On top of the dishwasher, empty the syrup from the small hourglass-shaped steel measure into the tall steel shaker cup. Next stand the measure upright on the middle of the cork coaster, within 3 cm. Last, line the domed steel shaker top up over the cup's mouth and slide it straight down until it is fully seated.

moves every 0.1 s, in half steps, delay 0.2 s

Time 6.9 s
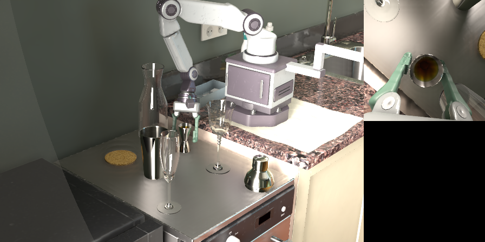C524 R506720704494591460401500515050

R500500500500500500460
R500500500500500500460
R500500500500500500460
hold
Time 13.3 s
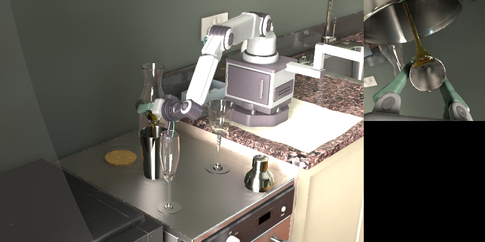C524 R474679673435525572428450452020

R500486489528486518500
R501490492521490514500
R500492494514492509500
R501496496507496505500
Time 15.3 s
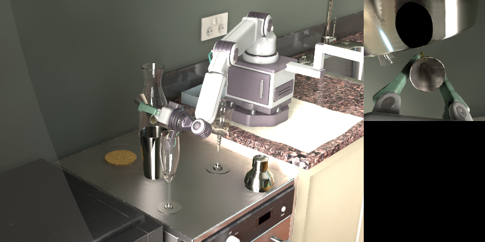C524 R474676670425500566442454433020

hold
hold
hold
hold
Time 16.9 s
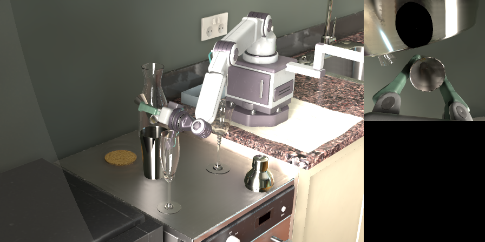C524 R474676670425500566442454433020

hold
hold
hold
hold
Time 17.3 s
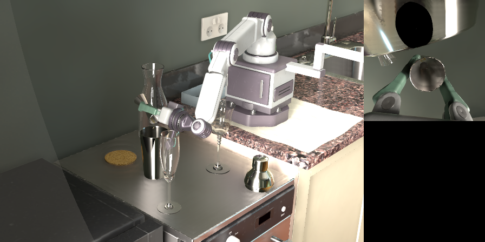C524 R474676670425500566442454433020

hold
hold
hold
hold
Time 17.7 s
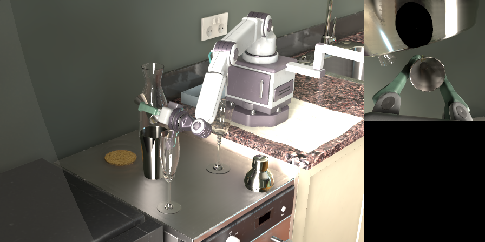C524 R474676670425500566442454433020

R499502502494502498500
R498504506489506494500
R499508508483510488500
R500512511476512483500
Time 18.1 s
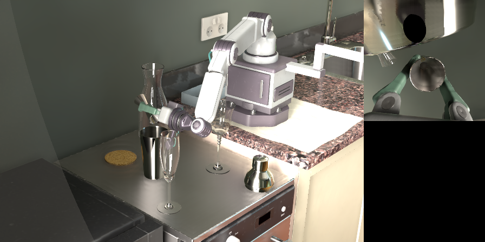C524 R474676671426504567440452436020

R501510509471512479500
R503504503469512479500
R504500499471510479500
R505500498471508479500
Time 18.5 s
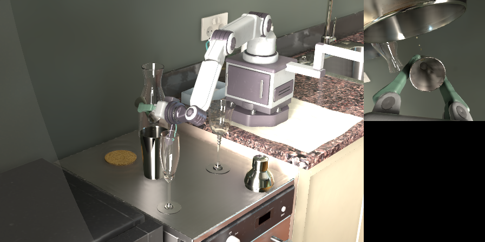C524 R475678673435528570427451452020

R508498496469506479500
R508496494469506481500
R506496494469506481500
R507496492469504479500
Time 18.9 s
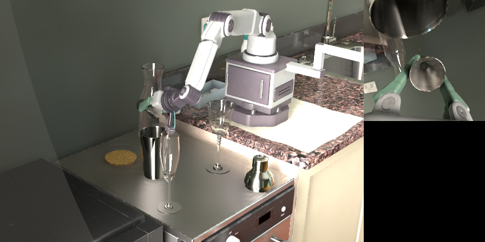C524 R476678672444553564418453467020

R508494490469502481500
R507494492469502481500
R507494492469502481500
R506492494469504481500
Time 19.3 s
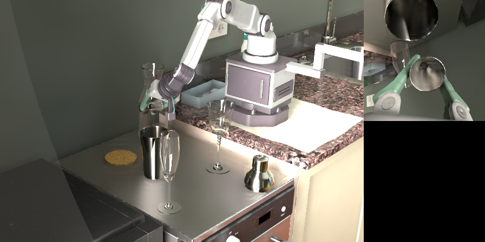C524 R478677670455574550411460479020

R505492493468504482500
R502494494468502482500
R498496499468502482500
R495496502467504484500
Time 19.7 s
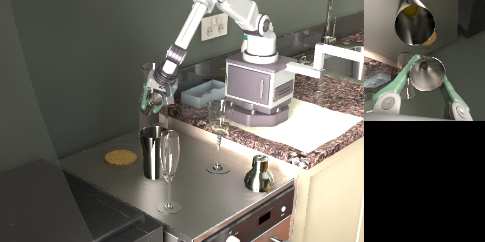C524 R478675668466588533406468489020

R486498510467506484500
R478504515467506484500
R469514523467508484500
R460526528467510486500
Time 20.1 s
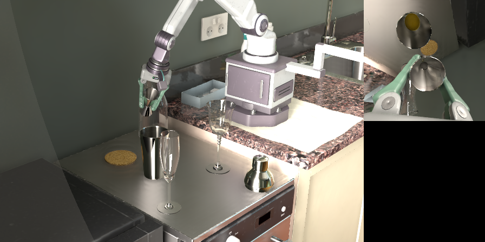C524 R475675670480598508402480500020

R457542532467510486500
R456554529468512489500
R452566528468516493500
R452576528468516493500
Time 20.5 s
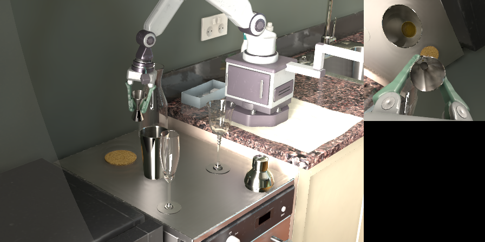C524 R466684677490598485401491512020

R454586528472516496500
R457590525475518500500
R466588520480516502500
R474580514487512502500
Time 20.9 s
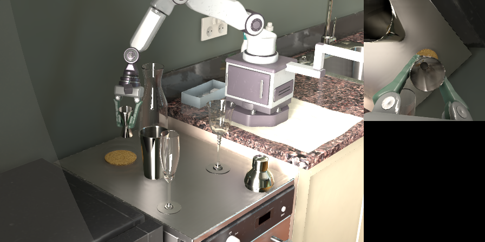C524 R456702683490593466403499526020

R487562508493506502500
R496544501
R498528499
R501516498
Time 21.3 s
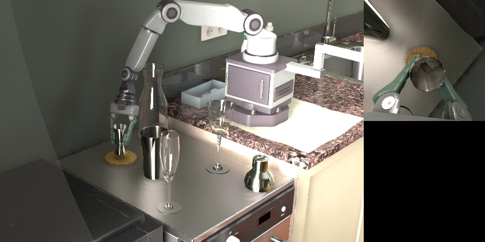C524 R453717686487591460405500531020

R500506500
hold
R500500500
hold
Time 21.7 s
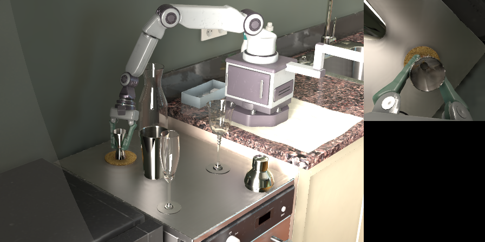C524 R453719685487591461405500531020

hold
hold
hold
hold
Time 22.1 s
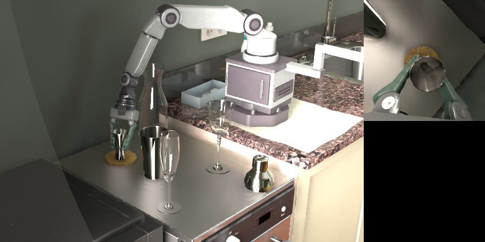C524 R453719685487591461405500531020

hold
hold
hold
hold
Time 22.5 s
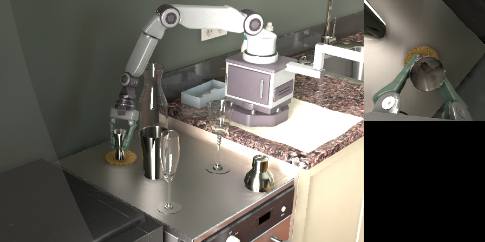C524 R453719685487591461405500531020

hold
R500502500
R500506500500502500530
hold
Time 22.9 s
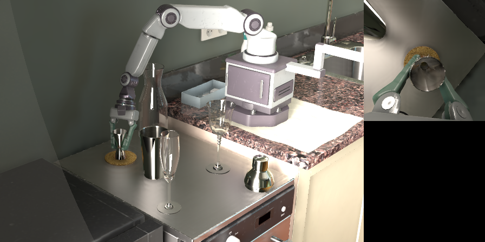C524 R453719685487591461405500531020

hold
hold
hold
hold
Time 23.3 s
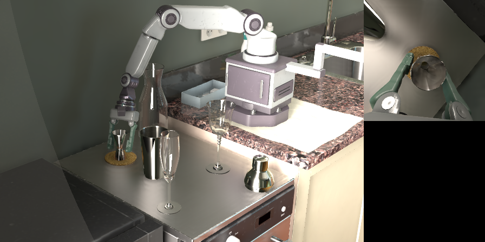C524 R453720685486591461405500532050

R500500500500500500525
R500490500
R500474500
R503448499
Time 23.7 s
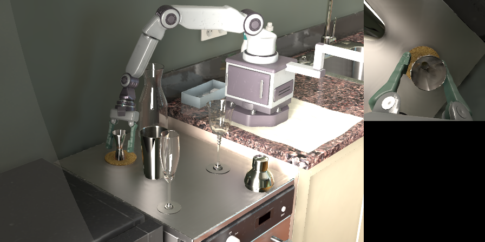C524 R453720685486591461405500532069

R505426498500498500500
R515412493501498498500
R530408487504496495500
R548414479505496491500
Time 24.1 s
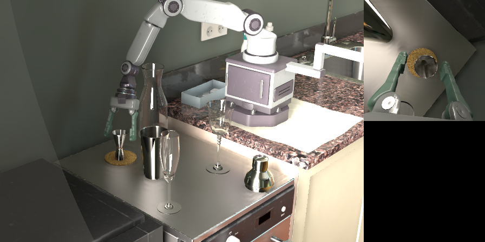C524 R454704685487591461405500531075

R561424472506496489500
R571438466508496488500
R580452458510498489500
R586468454512498491500
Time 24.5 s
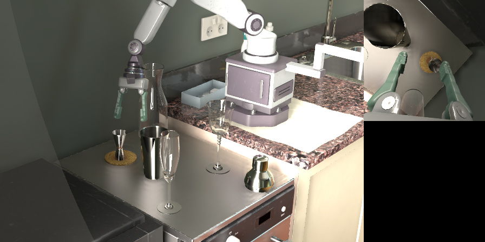C524 R466687679494593465404505529075

R587480450513498492500
R587488450513498494500
R590494449511498493500
R590500449511500493500
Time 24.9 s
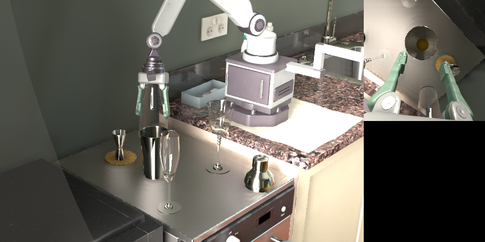C524 R486682668499597474404507528075

R591504451510500495500
R591506453510498497500
R592508456510500497500
R595512459509500499500
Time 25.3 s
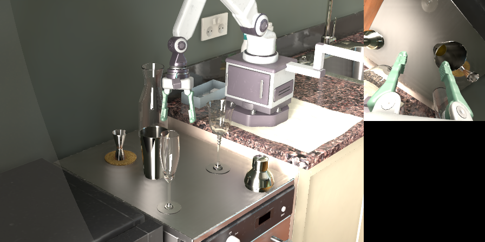C524 R506682657502598482404507528075

R595514463509500499500
R596514468509500499500
R597516472509500499500
R598518479508500501500
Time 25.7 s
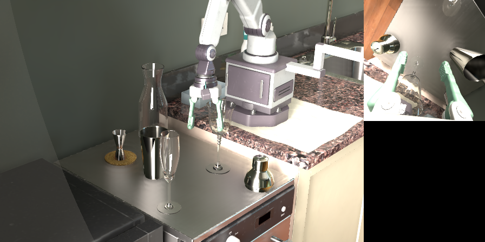C524 R524685650502599488404506528075

R600522486508502501500
R600526493508502501500
R596528500508504501500
R587534507508504501500
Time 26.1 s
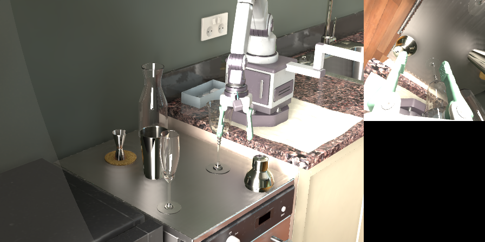C524 R548690645501600495404502529075

R569538509506504502500
R540536508
R514528503
R502514501
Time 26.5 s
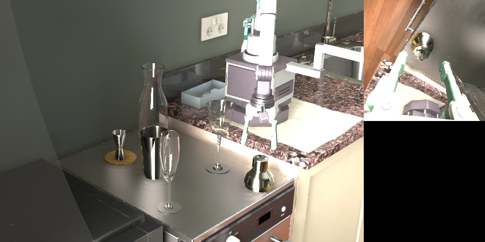C524 R563697647499600500405499531075

hold
hold
R500500500
hold
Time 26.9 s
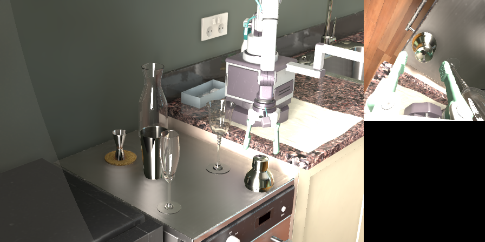C524 R563699647500600500405500531075

R501506498
R499512497
R499524496
R500536494
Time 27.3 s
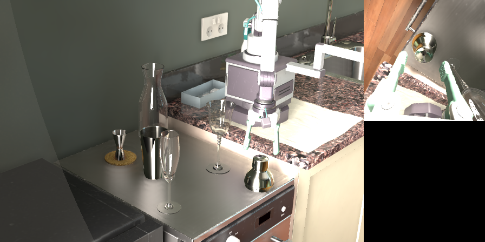C524 R563701647500600500405500531075

R501540496
R501536498
R501530498500500500487
R500522500
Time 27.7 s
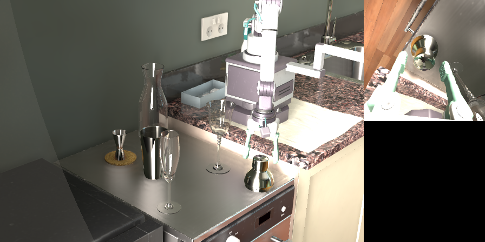C524 R564709646500600500405500531075

R500514500
hold
hold
R500500500500500500460
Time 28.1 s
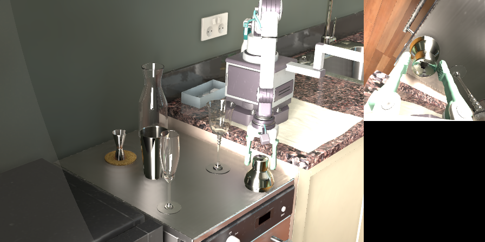C524 R564712646500600500405500531062

R500500500500500500460
R500500500500500500460
R500500500500500500490
R500498500500500500490
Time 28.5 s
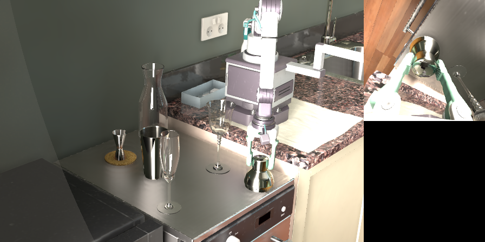C524 R564712646500600500405500531048

R500498500500500500490
hold
R500500500
hold
